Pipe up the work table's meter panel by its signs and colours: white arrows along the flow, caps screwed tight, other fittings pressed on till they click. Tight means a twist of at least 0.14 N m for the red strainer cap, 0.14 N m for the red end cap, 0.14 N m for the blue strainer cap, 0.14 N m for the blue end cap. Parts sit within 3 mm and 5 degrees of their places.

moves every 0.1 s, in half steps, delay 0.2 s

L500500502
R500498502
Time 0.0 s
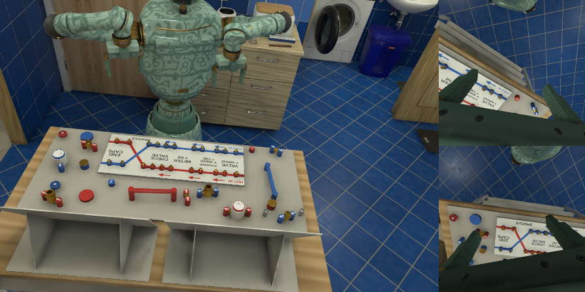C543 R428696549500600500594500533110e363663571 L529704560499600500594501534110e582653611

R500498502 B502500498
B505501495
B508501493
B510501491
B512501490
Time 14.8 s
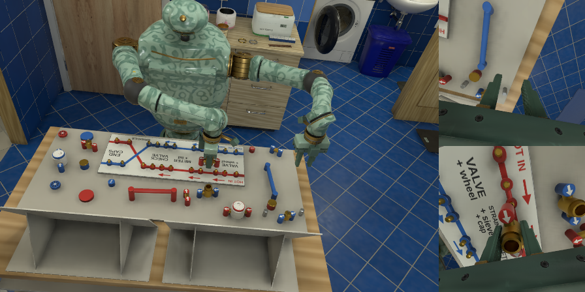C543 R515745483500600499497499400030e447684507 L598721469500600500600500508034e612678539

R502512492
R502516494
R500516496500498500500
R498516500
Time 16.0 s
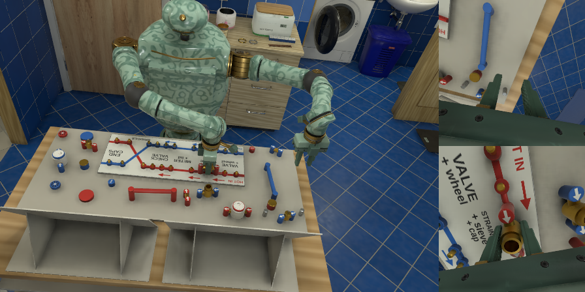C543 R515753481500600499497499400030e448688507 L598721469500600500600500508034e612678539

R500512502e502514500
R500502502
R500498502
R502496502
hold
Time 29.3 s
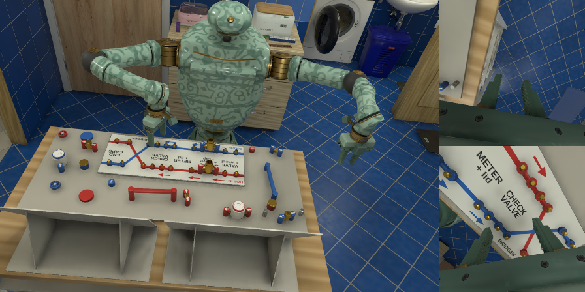C543 R458736501500600500451500413069e399680546 L640721475500600500600500508034e654678545

R383506474498530502500
R383504474498530502500
R383504476500528502500
R383504474500528502500
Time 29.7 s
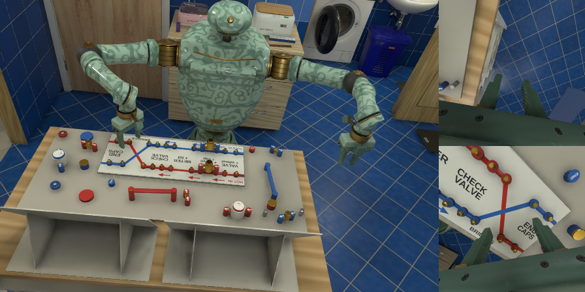C543 R433737495500600500433500425069e393682557 L640721475500600500600500508034e654678545

R383504474500528502500
R383506476500528502500
R383506476500528502500
R383506474500528502500
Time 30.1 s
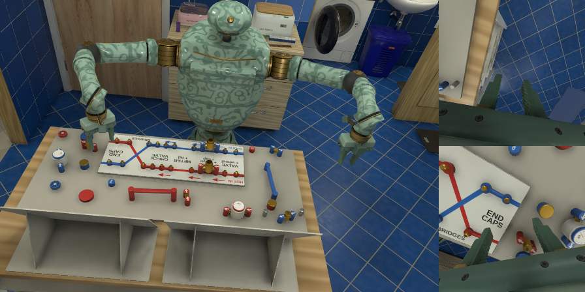C543 R408738490500600500419501441069e392683560 L640721475500600500600500508034e654678545

R389508474500526502500
R399512478498524502500
R425518485498518502500
R454520492500510502500
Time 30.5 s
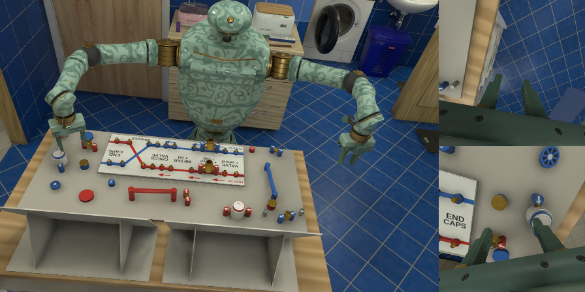C543 R384739485501600501409501458069e393684556 L640721475500600500600500508034e654678545

R480514495500504502500
hold
hold
hold
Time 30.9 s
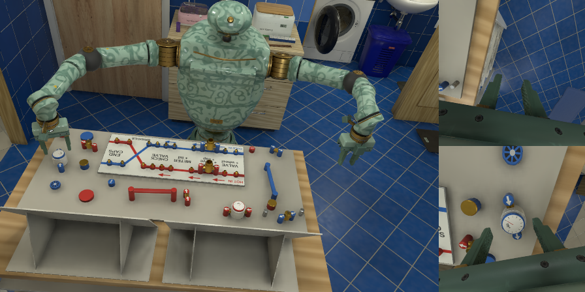C543 R375742484501600500407501464069e395685553 L640721475500600500600500508034e654678545

R496510504
R494524506
R496540504
R498546502
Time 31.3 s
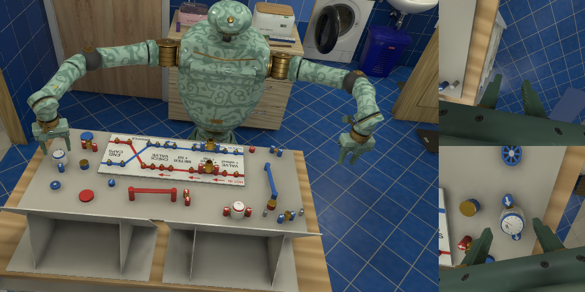C543 R375744484500600500407500464069e394686553 L640721475500600500600500508034e654678545

R500542500
R500530500
R502518502
R502508502
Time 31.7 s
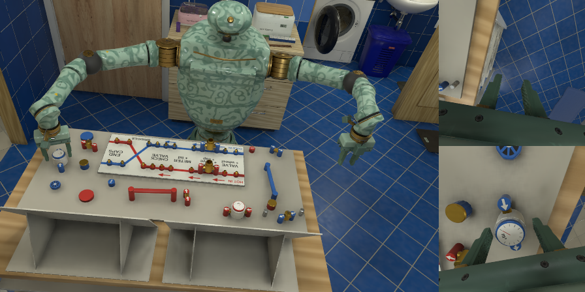C543 R374753484500600500407500464069e395689553 L640721475500600500600500508034e654678545

hold
hold
R498498500500500500469
hold
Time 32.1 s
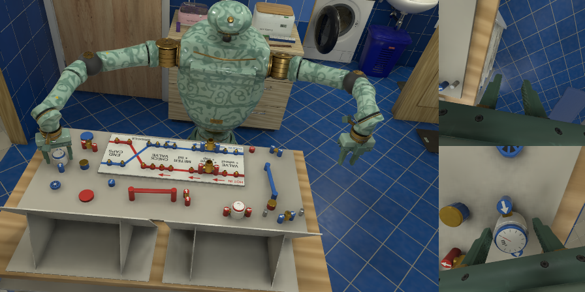C543 R375755484500600500407500464069e395690553 L640721475500600500600500508034e654678545

hold
hold
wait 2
R504480502
R512460504500496500500
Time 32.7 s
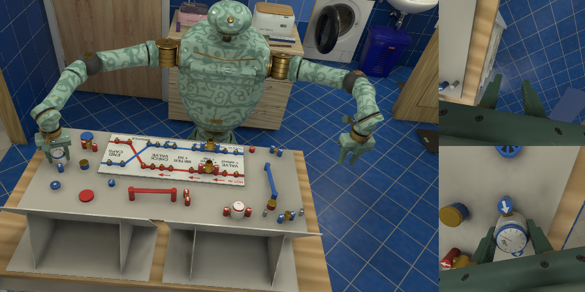C543 R374755484500600500407500464049e395690553 L640721475500600500600500508034e654678545

R539444513500488500500
R569438521500480500500
R597454526500472500500
R613476532500468500500
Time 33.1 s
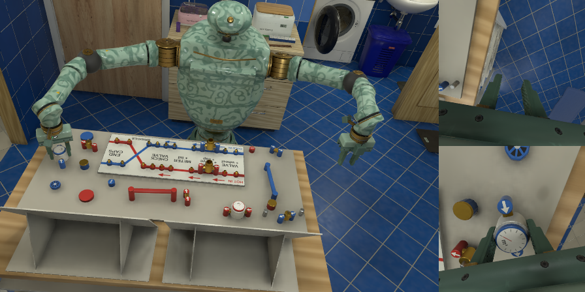C543 R380747486500600500409500459049e392686558 L640721475500600500600500508034e654678545

R619490533502466500500
R619492534502466498500e496492510
R621494533502464498500
R621494533500464498500
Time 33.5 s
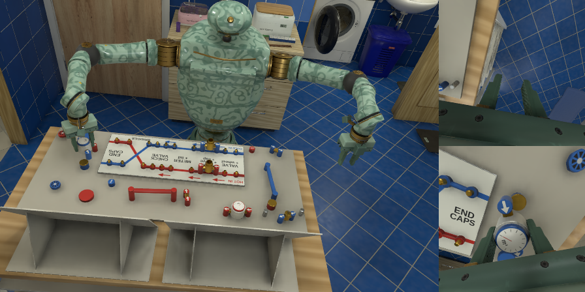C543 R404742492499600500421499438049e391685563 L640721475500600500600500508034e654678545

R621494533500466498500
R621494533502466498500
R621494533502464500500
R621496533500464500500
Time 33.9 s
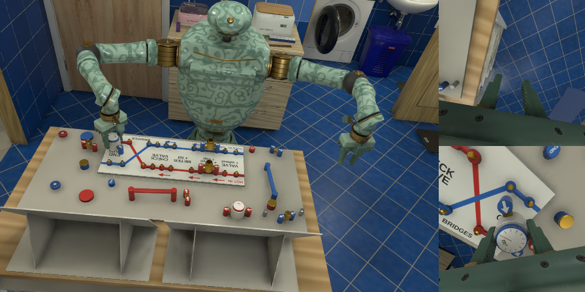C543 R430741498499600500440499420049e392684558 L640721475500600500600500508034e654678545

R621496533500464498500e534484439
R621494533502464498500e541484430
R621494533502466498500e551490424
R619496533500466498500e561494422
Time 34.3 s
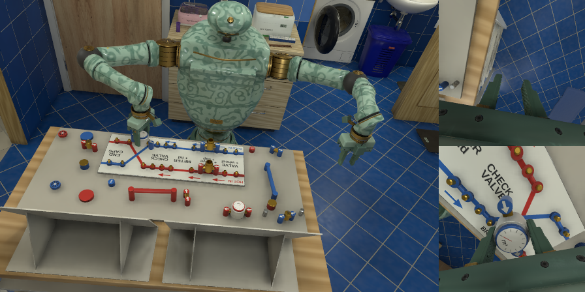C543 R456740505499600499463499407049e399681545 L640721475500600500600500508034e654678545

R615500532500466498500e571496421
R607504530500468498500
R581512521500478498500
R549516514500486498500
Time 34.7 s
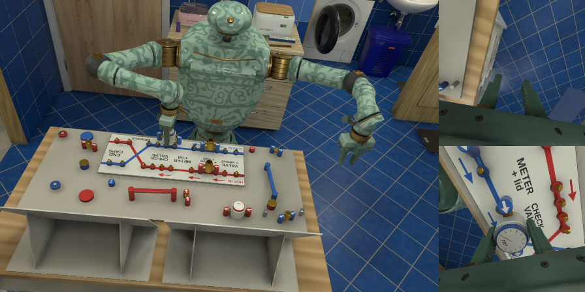C543 R481740511499600500488499401049e414680528 L640721475500600500600500508034e654678545

R522512507
hold
R502498502
hold
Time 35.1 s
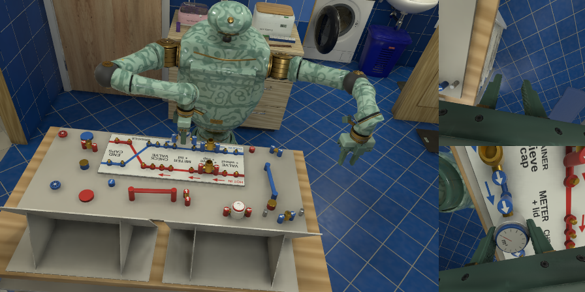C543 R490743513500600499496499400049e419682524 L640721475500600500600500508034e654678545

hold
R500504502
R500512502502498500500
R500514502
R500514500
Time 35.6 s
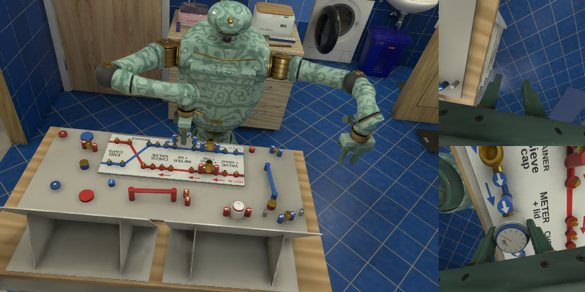C543 R490744514500600500497500400049e419682524 L640721475500600500600500508034e654678545

R500514500
R500516500
R500518502
R500518502
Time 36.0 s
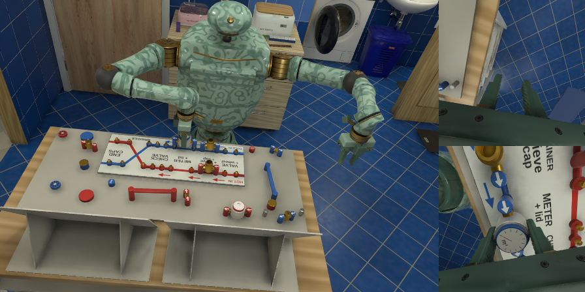C543 R490748514500600500497500400049e419685524 L640721475500600500600500508034e654678545

R500516500
R500522500500500500500
hold
hold
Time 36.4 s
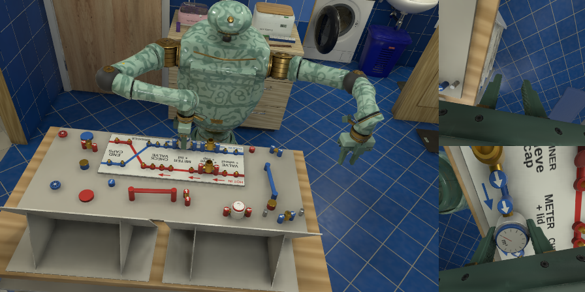C543 R490750514500600500497500400050e419686524 L640721475500600500600500508034e654678545

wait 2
R500510500
R500500500
R500498500
R500496500
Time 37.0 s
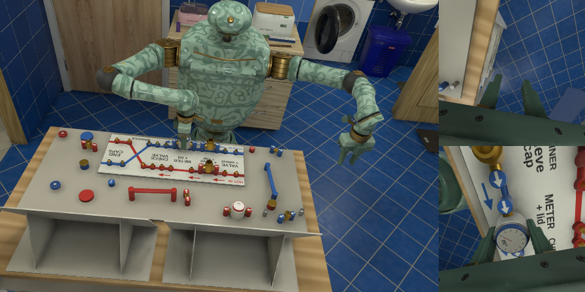C543 R490750514500600500497500400049e419686524 L640721475500600500600500508034e654678545

hold
R502494500
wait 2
R500498500500500500513
hold
R500498502
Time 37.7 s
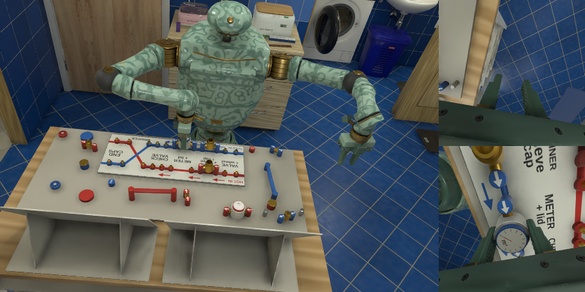C543 R490750514500600500497500400052e419686524 L640721475500600500600500508034e654678545

R500494502
R500480502
R498464500
R488444490500494500500
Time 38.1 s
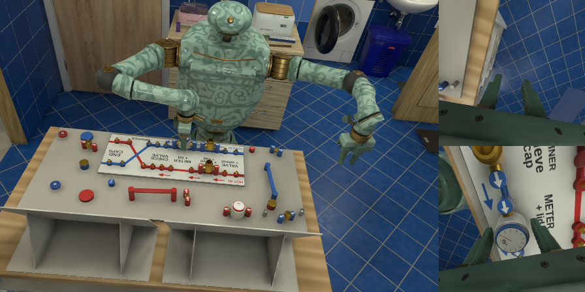C543 R490749514500600500497500400062e419684524 L640721475500600500600500508034e654678545

R471434477500488500480
R446454456500478500500
R424484437500470500500
R411504427500466500500
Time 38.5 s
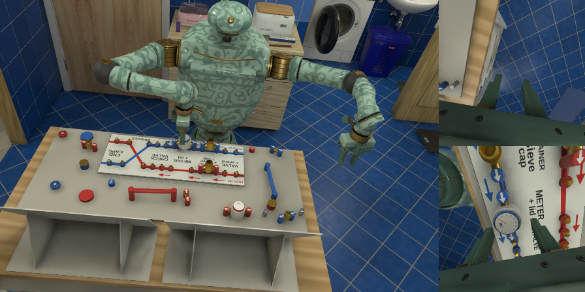C543 R486737510500600499504499400044e415677528 L640721475500600500600500508034e654678545

R411512425500464502500
R411514425500464502500
R411514425498464500500
R411514425498464500500
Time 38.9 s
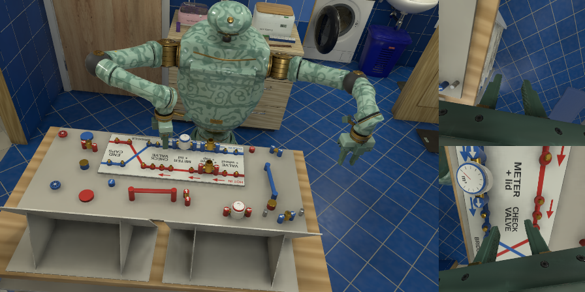C543 R467738494500600500529500404042e407677536 L640721475500600500600500508034e654678545

R411514425498464502500
R411514425498464502500
R413516425498464500500
R417518429498466500500
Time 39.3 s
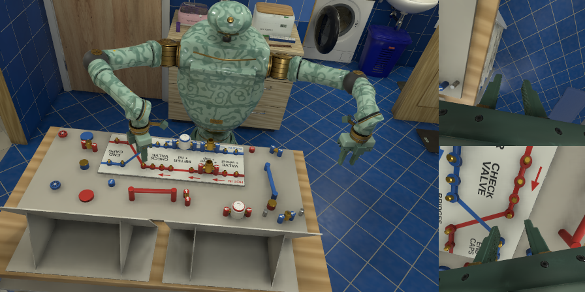C543 R448741478500600500553500415042e406678537 L640721475500600500600500508034e654678545

R426522437498470502500
R446522454498478502500
R469524473498486502500
R486516489
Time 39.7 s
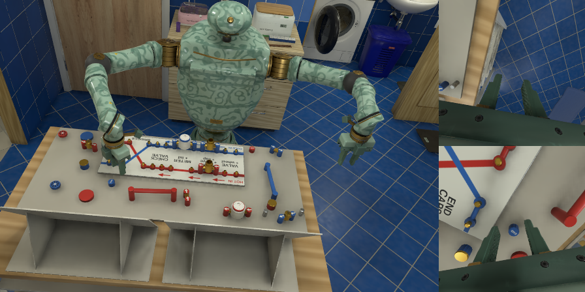C543 R430745464501600500572500430042e410680532 L640721475500600500600500508034e654678545

hold
hold
hold
hold
